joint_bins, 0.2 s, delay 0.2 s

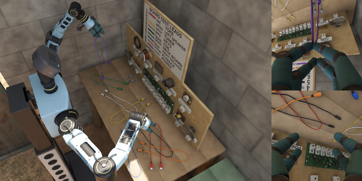R joints 106 82 -108 123 85 -60 -77, 474 -272 196, 40 23 -89, -50 86 0, 66, tips 18 -41 131, 19 41 131, -19 41 131, -19 -41 131. L joints 93 72 -42 105 95 -104 -75, 461 335 476, 56 -20 -81, 34 94 0, 0, tips 19 -1 130, 19 -14 130, -19 -4 133, -19 6 132. Torso joints 708. Base. Camera 85 -881 1318, 31 59 -75, 88 -47 0

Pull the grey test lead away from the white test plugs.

128 128 128 128 128 128 128 151 128 128 128 128 128 128 128 128 128 128 128 128 128 128 128 128 128 128 128 0 128 128 128 128 128 128 128 128 128 128 128 128 128 128 128 128
